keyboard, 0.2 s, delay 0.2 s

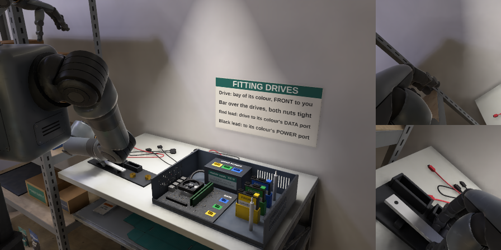R -379 599 1224, 5 100 5, 57 -7 82, 12, tips 17 32 123, 25 62 124, 6 60 124, -14 59 121. L -501 45 1183, 8 97 25, -48 26 -84, 96, tips 17 13 122, 29 -106 123, 6 -107 125, -18 -107 121. Base. Camera 636, -1 34 94, 100 3 0

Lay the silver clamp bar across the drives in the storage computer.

R> d5 r44 s7 e2 x12
